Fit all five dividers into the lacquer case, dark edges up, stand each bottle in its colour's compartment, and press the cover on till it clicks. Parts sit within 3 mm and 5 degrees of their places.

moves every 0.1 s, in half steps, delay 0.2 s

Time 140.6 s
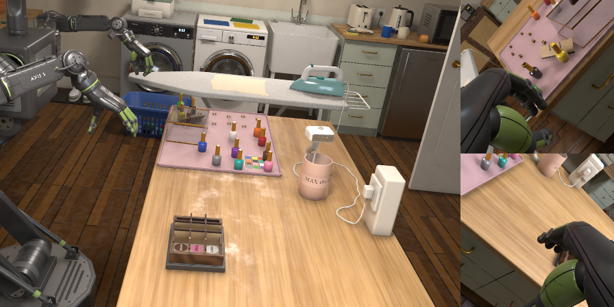C524 R427638585500600500599500516096t515488623i521606624m504606625r487607622l472604602e350608528 L424654783506600499406506534024t515473625i524434625m506433625r490460566l478461559e321612794

L591512449500526500500
L592512450500526500500
L592514450500526500500
L591514449502526499500
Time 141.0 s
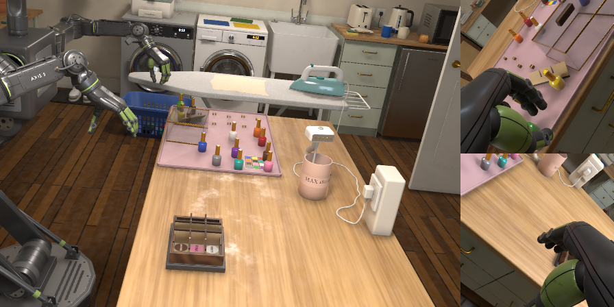C524 R427638585500600500599500516096t515488623i521606624m504606625r487607622l472604602e350608528 L442657773505600497414506550024t515473625i524434625m506433625r490460566l478461560e345614796

L591512449502526499500e607504474
L590516451500526500500e609502463
L587522453500524500500
L582534454502522499500
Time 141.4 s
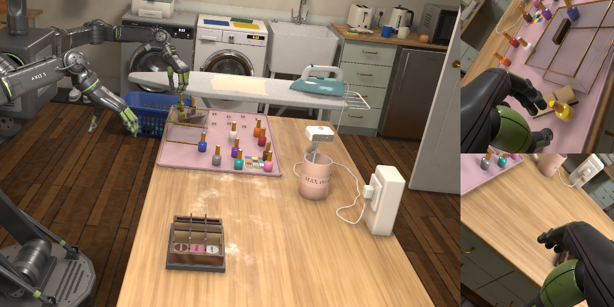C524 R427639585500600500599500516096t515488623i521606624m504606625r487607622l472604602e350608528 L465662761503600496427505569024t515473625i524434625m506433625r490460566l478461560e370615789

L566546462502518499500
L548554471502514499500
L525548486502508499500
L507532496
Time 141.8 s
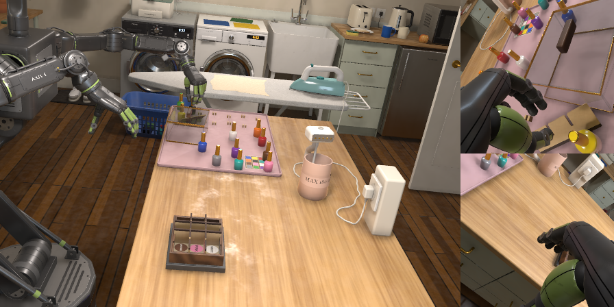C524 R427639585500600500599500516096t515488623i521606624m504606625r487607622l472604602e350608528 L478671754502600496437504577024t515473625i524434625m506433625r490460566l478461560e389621778

L500514500499500498500
hold
L498498501
hold
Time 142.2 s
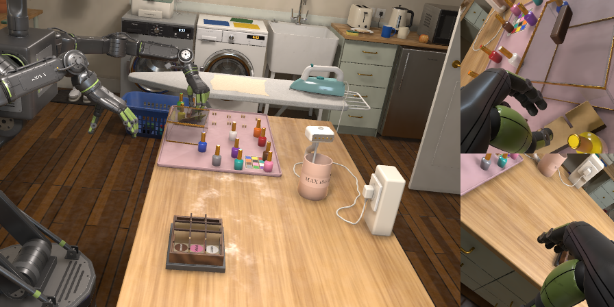C524 R427638585500600500599500516096t515488623i521606624m504606625r487607622l472604602e350608528 L479676753503600496438505578024t515473625i524434625m506433625r490460566l478461560e391623776

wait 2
L496498500
L494498502
L495498503
hold
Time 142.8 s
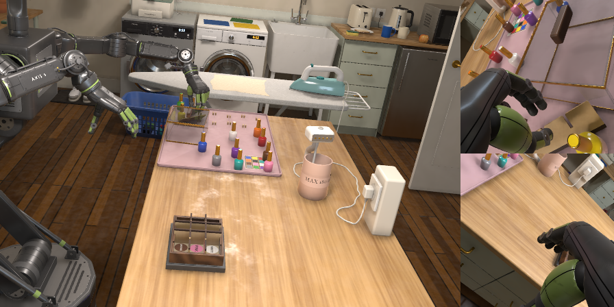C524 R427638585500600500599500516096t515488623i521606624m504606625r487607622l472604602e350608528 L478676754503600496437505578024t515473625i524434625m506433625r490460566l478461560e390623777

hold
L498504497500502500500t500502500i500498500m500498500
L497512495t500506500i500494500m500494500
L496518498
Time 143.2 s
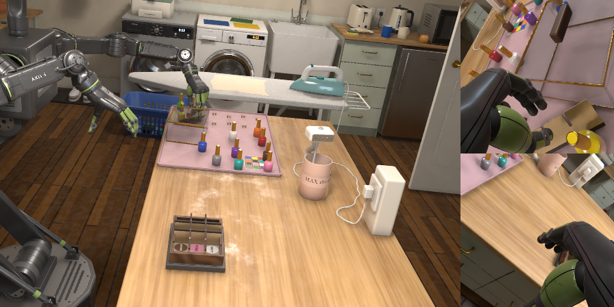C524 R427638585500600500599500516096t515488623i521606624m504606625r487607622l472604602e350608528 L478676753503600496438505578025t515473625i524433625m506433625r490460566l478461560e390623776

L497520502
L496520505
L496522505
L497520502
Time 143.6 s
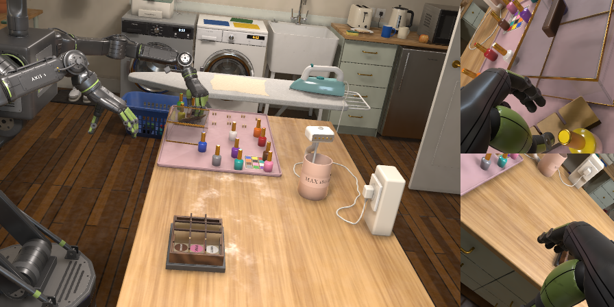C524 R427638585500600500599500516096t515488623i521606624m504606625r487607622l472604602e350608528 L478682754503600496438505578036t515479625i524428625m506428625r490460566l478461560e390625776

L495518503
L493512507
L490506511
L487500513
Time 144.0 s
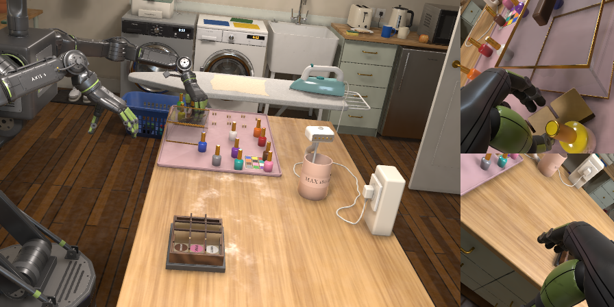C524 R427638585500600500599500516096t515488623i521606624m504606625r487607622l472604602e350608528 L477686755503600496438505578036t515479625i524428625m506428626r490460566l478461560e390627776

L486496516t500493500i500504500m500505500
L490492511
L493490504t500493500i500504500m500505500e498490504
L497488502t500494500i500504500m500506500
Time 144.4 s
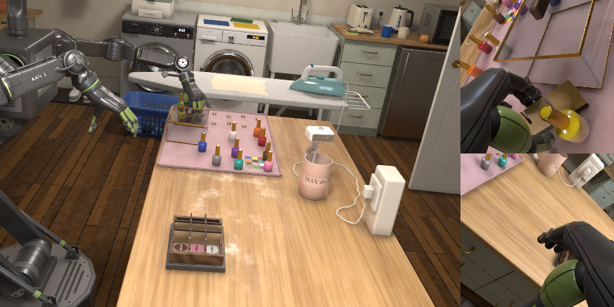C524 R427638585500600500599500516096t515488623i521606624m504606625r487607622l472604602e350608528 L475685757503600496438505578029t515474625i524430625m506431626r490460566l478461560e388627778

L498488501t500495500i500504500m500506500
L497490499t500495500i500504500m500506500
L496490500t500495500i500505500m500506500
L498492501t500495500i500505500m500506500
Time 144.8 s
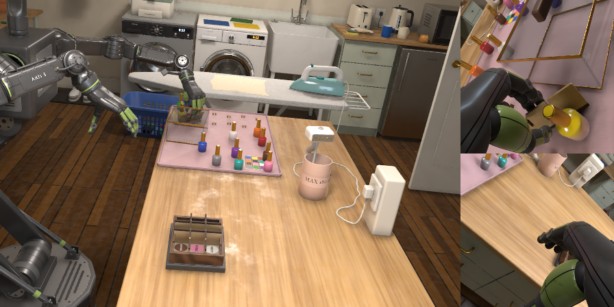C524 R427638585500600500599500516096t515488623i521606624m504606625r487607622l472604602e350608528 L475683758503600496438505578017t515468625i524435625m506438626r490460566l478461560e387626778

L498494501t500495500i500505500m500506500
L499496498t499495499i500505500m500506499
L499496498t499495499i500505500m500506499
L500496496t500495500i500505500m500505500
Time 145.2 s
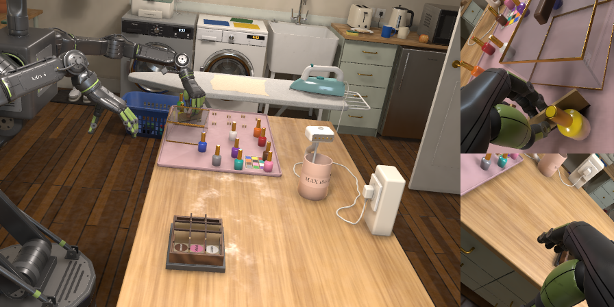C524 R427638585500600500599500516096t515488623i521606624m504606625r487607622l472604602e350608528 L475683758503600496438505578005t515462625i524441625m506445626r490460566l478461560e387625779

L500496496t500501500i500505500m499500500
L501496497t500496499i499501500m500502499
L499496498t501491496i499502498m499504497r500500498l501499498
L499494498t501486495i499503498m500506497r500500497
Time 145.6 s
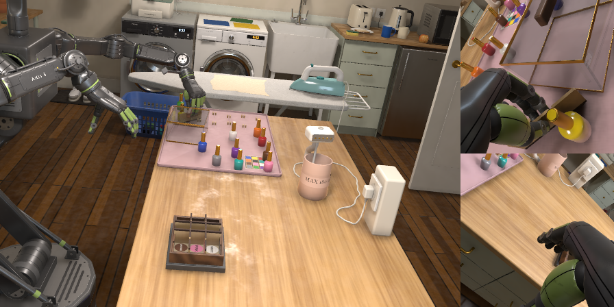C524 R427638585500600500599500516096t515488623i521606624m504606625r487607622l472604602e350608528 L475682757503600496438505578002t515462625i524444626m506446626r490460566l478461560e387625778

L499488498t501488495i499504498l501499497
L499480498t501489496i499505498m500506497r500500497
L499476498r500500497l500500498
L500472500l500500498
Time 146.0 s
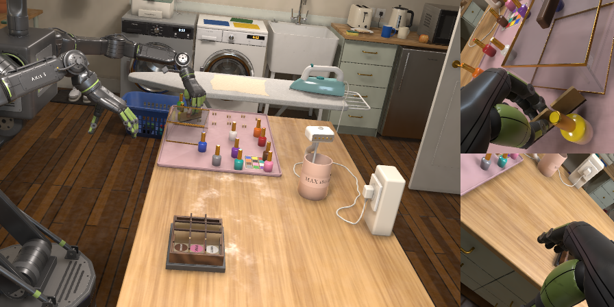C524 R427638585500600500599500516096t515488623i521606624m504606625r487607622l472604602e350608528 L475680757503600496438505578000t515460624i524444625m507447625r490459563l479460557e387625778

L498474501r500500497l500500498
L497484499
Li499504499r500500497l500499498
hold
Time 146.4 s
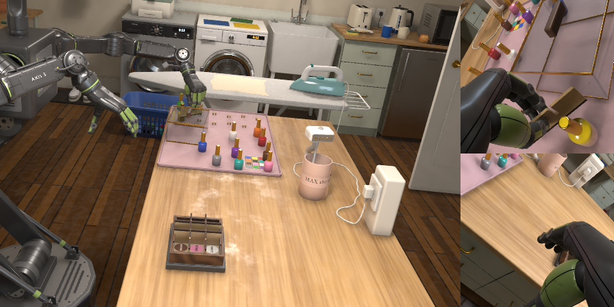C524 R427638585500600500599500516096t515488623i521606624m504606625r487607622l472604602e350608528 L475676757503600496438505578000t515460624i524444625m507447625r491460560l479460554e387623779

hold
L500484500r499499498l500499498
L498468501
L499444503
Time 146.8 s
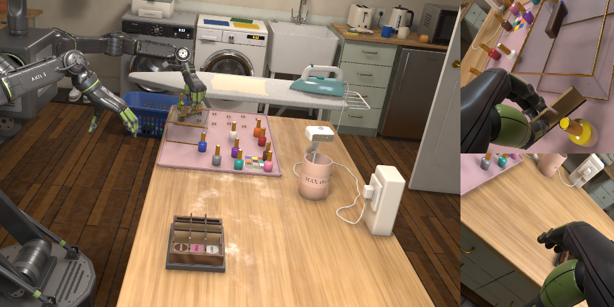C524 R427638585500600500599500516096t515488623i521606624m504606625r487607622l472604602e350608528 L476674757503600496438505578000t515460624i524444625m507447625r490459557l478459552e387622779

L499426503t500490497r500498499e503468501
L501416497e506462498
L499418484501498502500e508466497
L498436453505496504500e507470493
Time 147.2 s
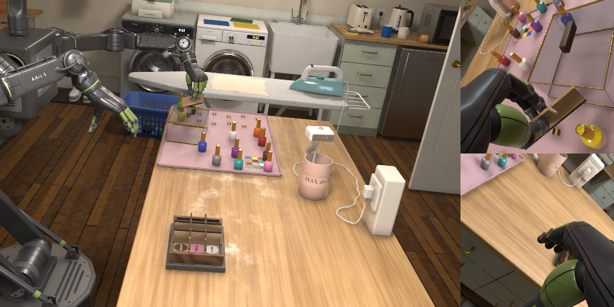C524 R427638585500600500599500516096t515488623i521606624m504606625r487607622l472604602e350608528 L476660757503600496438505578000t515460624i524444625m507447625r490458556l478458551e388616779

L494458425506492506500e512474492
L492478407507490507500e514480489
L492490403507488507500e522484483
L494496402505488508500e524484478
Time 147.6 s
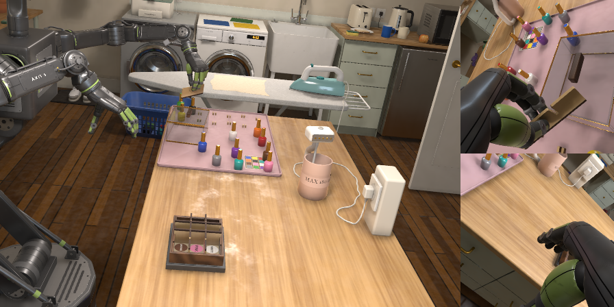C524 R427638585500600500599500516096t515488623i521606624m504606625r487607622l472604602e350608528 L475650743499600501434499575000t515460624i524444625m507447625r490457556l478458551e390611778

L494498402505488508500
L492500403507490507500
L492496403507490507500
L493498404507488507500
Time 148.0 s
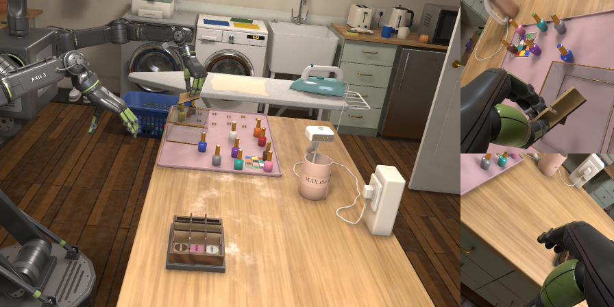C524 R427638585500600500599500516096t515488623i521606624m504606625r487607622l472604602e350608528 L474650721492600505428491569000t515460624i524444625m507447625r490457556l478458551e396607771

L493498404507488507500e539476446
L492500403505488508500e541474438
L492498403505488508500
L493500404507488507500
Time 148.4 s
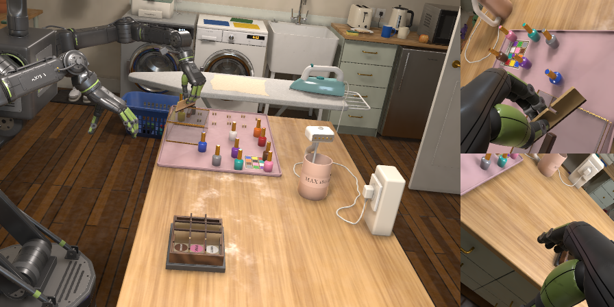C524 R427639585500600500599500516096t515488623i521606624m504606625r487607622l472604602e350608528 L473650697484598510422481560000t515460624i524444625m507447625r490457556l478458551e405602760

L494502406507490507500
L492514410507490507500
L493532419506490506500e528500422
L495554441505492504500
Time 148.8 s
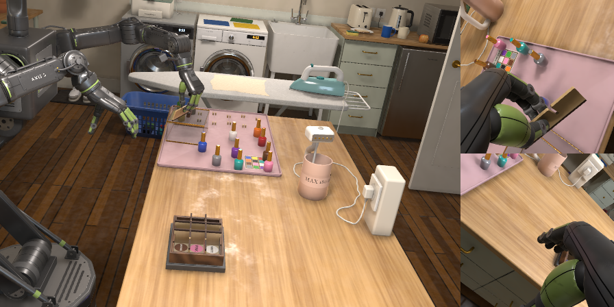C524 R427639585500600500599500516096t515488623i521606624m504606625r487607622l472604602e350608528 L471653676477596514419473552000t515460624i524444625m507447625r490457556l478458551e413600743

L498572463502496503500
L497582485
L498582497
L498574501
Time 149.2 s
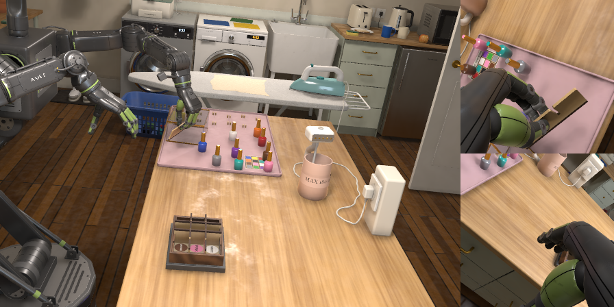C524 R427639585500600500599500516096t515488623i521606624m504606625r487607622l472604602e350608528 L471669669475596515418470549000t515460624i524444625m507447625r490457556l478458551e416607733

L498562501e501526494
L498542501
L497526502500498500500t500492497i500503499
L497510499t500497499i500501500m500502499
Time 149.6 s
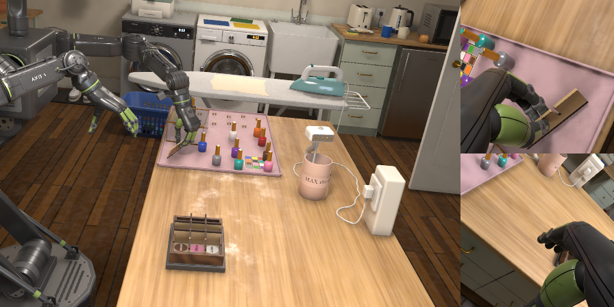C524 R427639585500600500599500516096t515488623i521606624m504606625r487607622l472604602e350608528 L471681669475596515418471550000t515460624i524444625m507447625r490457556l478458551e417613733

L494506499t500501500i500499500m500499500
L494506499t500503500i500496500m500497500
L497504499t500505500i500494500m500495500
L502502499t500517500i500483500m500482499r500500503l500501501
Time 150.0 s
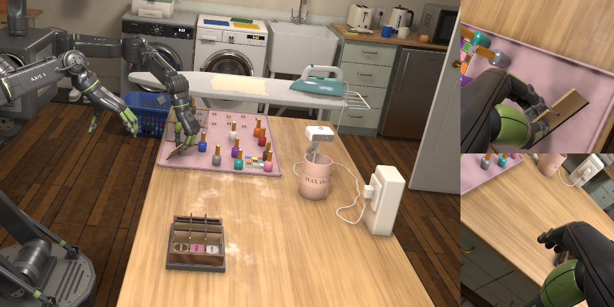C524 R427638585500600500599500516096t515488623i521606624m504606625r487607622l472604602e350608528 L471683668475596515418471549003t515462624i524443625m507445625r490457556l478458551e417614732

L503504498t500515500i500487500m500484500r500501504l501502505
L503504498r500502507l500501504
L504504500i500498500m499497500l500501503
L506500498t500501500r500500503l500500502
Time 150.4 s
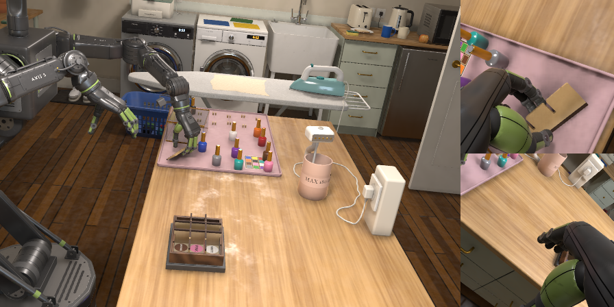C524 R427639585500600500599500516096t515488623i521606624m504606625r487607622l472604602e350608528 L472684667475596515418470549033t515477624i524429625m507429625r490458560l479460555e417615730

L507498496r500500502
L508496495r500500502l500500502
L508494495
L508486495r500500502l500500502
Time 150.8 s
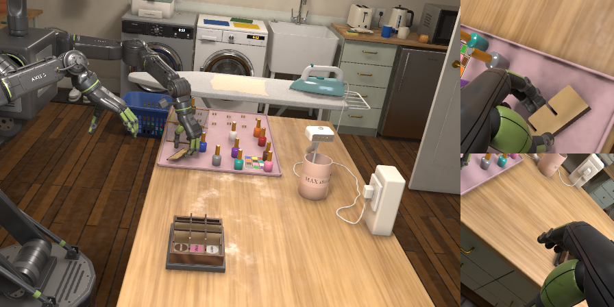C524 R427638585500600500599500516096t515488623i521606624m504606625r487607622l472604602e350608528 L474685666475596515418470549035t515478624i524428625m506429625r490459564l478460557e418616728

L507480496r500501501
L504474500l501500501
L499470503499500498500
L496470505495500492500l501501501
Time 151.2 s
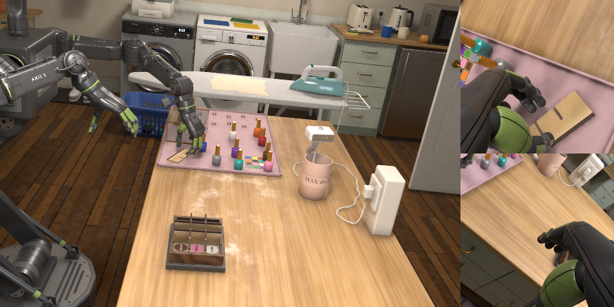C524 R427639585500600500599500516096t515488623i521606624m504606625r487607622l472604602e350608528 L476681665475596515418470549035t515478624i524428625m506429625r490460566l478460559e418615726

L491476508492500484500
L488484508490500480500
L488492508487500480500
L488500508487500480500
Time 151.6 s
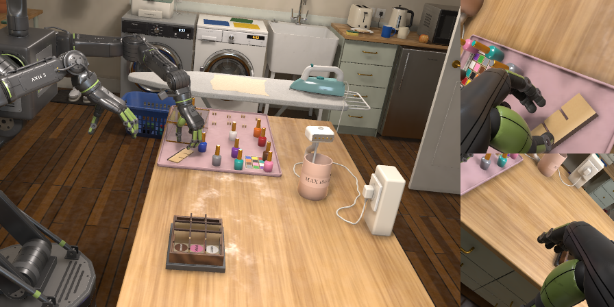C524 R427638585500600500599500516096t515488623i521606624m504606625r487607622l472604602e350608528 L475677666485598510416482550035t515478624i524428625m506429625r490460566l479461560e416612734

L488504508488500482500e489502538
L489504505491500487500e491502527
L492500503493500490500e493500519
L495500503
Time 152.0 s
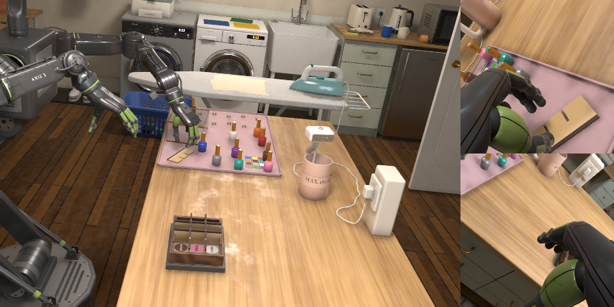C524 R427639585500600500599500516096t515488623i521606624m504606625r487607622l472604602e350608528 L474677666498600502414498551035t515478624i524428625m506429625r490460566l479461560e414612742

hold
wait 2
Lt500503501i499495502m500504498
Lt500513502i497484502m499516487
Lt500525500i496473500m499524471
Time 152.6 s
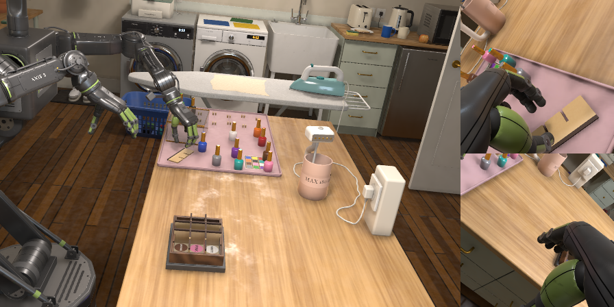C524 R427639585500600501599500516096t515488623i521606624m504606625r487607622l472604602e350608528 L474677667500600501414500551035t515478624i524428625m506429625r490460566l479461560e414612743

Lt501529498i495473497m500523456
Lt501522497i494481496m501513467
Lm501504482
Lm501501494
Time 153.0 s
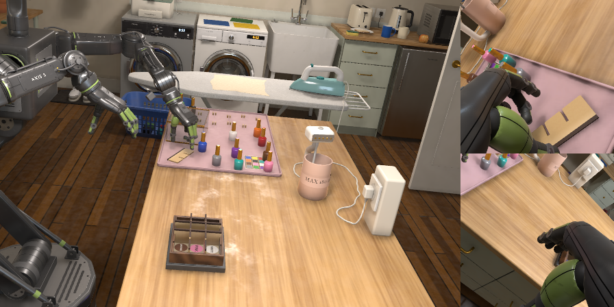C524 R427638585500600500599500516096t515488623i521606624m504606625r487607622l472604602e350608528 L474677667500600501414500551066t515508624i518397625m506457582r490460566l479461560e414612743

Lm500499495
hold
hold
hold
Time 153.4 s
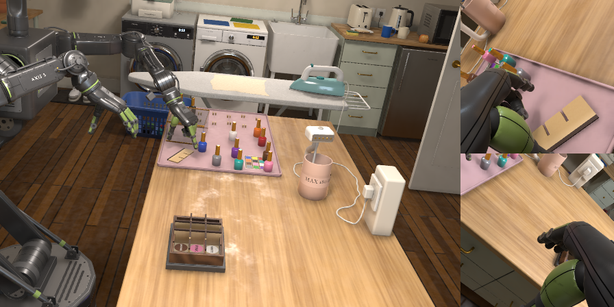C524 R427638585500600500599500516096t515488623i521606624m504606625r487607622l472604602e350608528 L474677667500600501414500551071t515512623i516394624m506457575r490460566l479461560e414612743

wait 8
L498500501498498501500t499485501i499517500
L499502503498494501500t500484500i500518498
L499508503498490501500t500486498i500516495
L498512504500488500500t500491492i501512485
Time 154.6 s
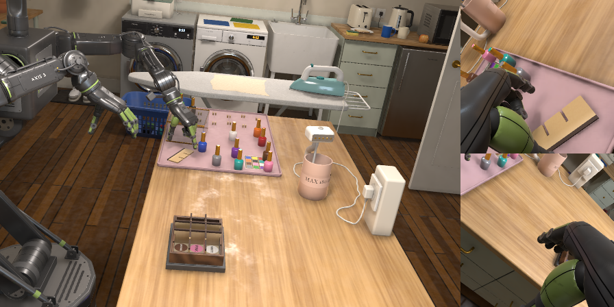C524 R427638585500600500599500516096t515488623i521606624m504606625r487607622l472604602e350608528 L474678667500600500413500548049t515498624i515411623m506456574r490460566l479461560e414613743

L498512504500490500500t500489485i499505492
L499510503500494500500i500504492
Li500501496
Lt500499501i501504497
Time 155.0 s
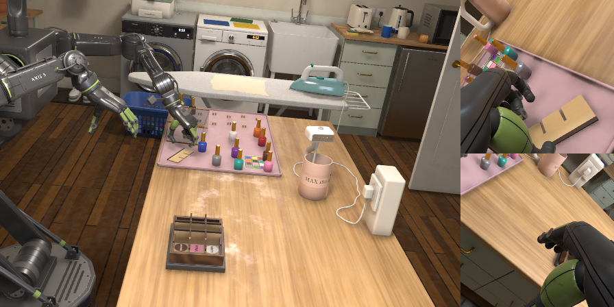C524 R427639585500600500599500516096t515488623i521606624m504606625r487607622l472604602e350608528 L474681667499600500410500543034t516486611i515419613m506456574r490460566l479461560e414614743

L497498502t500500499i500501498
hold
L498500501
L498508501499498498500
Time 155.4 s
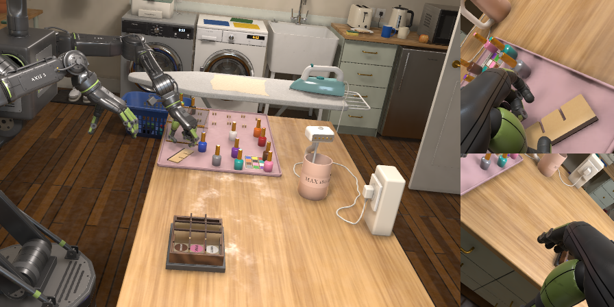C524 R427638585500600500599500516096t515488623i521606624m504606625r487607622l472604602e350608528 L474681667500600500410500543032t515485609i516421609m506456574r490460566l479461560e414614743

L497520502
L498530504
L498536504
L497532502
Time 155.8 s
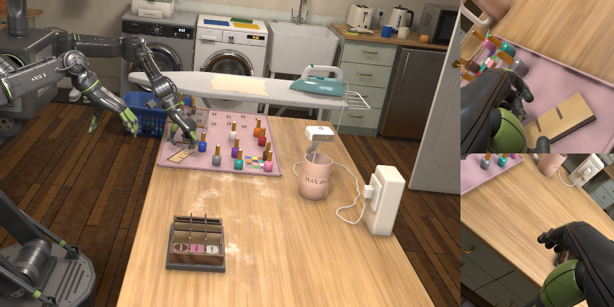C524 R427638585500600500599500516096t515488623i521606624m504606625r487607622l472604602e350608528 L474686667500600499409500542032t515485608i516421609m506456574r490460566l479461560e414617742

L498526501
L499520503500498500500
L499516503e501504494
L498506501
